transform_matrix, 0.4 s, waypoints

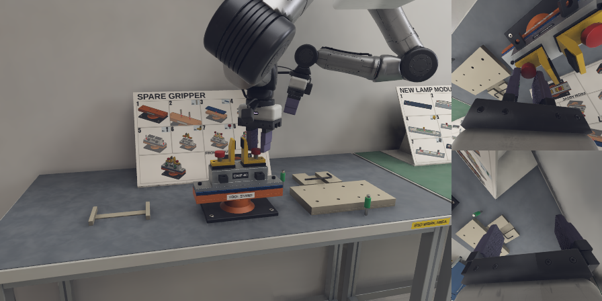R 189 -233 209, 23 0 -97, 0 -100 0, 94. L 258 105 164, 0 0 -100, 94 -35 0, 25. Base. Camera 179 923 392, 19 -94 -28, -98 -20 0
right matrix: 0.974 -0.001 0.226 0.189 -0.001 -1.000 -0.003 -0.233 0.226 0.003 -0.974 0.209; gripper: 0.094
left matrix: 0.349 0.937 -0.004 0.258 0.937 -0.349 0.001 0.105 0.000 -0.004 -1.000 0.164; gripper: 0.025
base: 0.000 0.000 0.000

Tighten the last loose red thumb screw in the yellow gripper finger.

right matrix: 0.976 -0.003 0.219 0.189 -0.004 -1.000 0.006 -0.233 0.218 -0.006 -0.976 0.210
left matrix: 0.940 0.342 -0.002 0.250 0.342 -0.940 0.003 0.114 -0.001 -0.004 -1.000 0.164; gripper: 0.000
base: 0.000 0.000 -0.001
